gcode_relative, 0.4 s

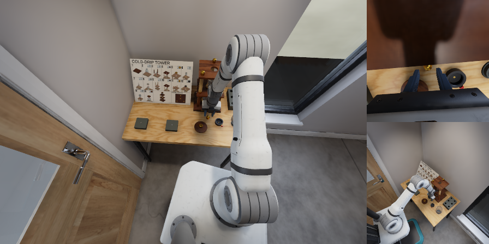R 556 150 51, -1 0 -100, 19 -98 0, 39. Camera -10 169 844, 50 14 -86, 27 -96 0

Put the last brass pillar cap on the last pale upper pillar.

G91 G1 X3.0 Y0.8 Z-26.3 A0.1 B-0.5 C0.0 S39.0
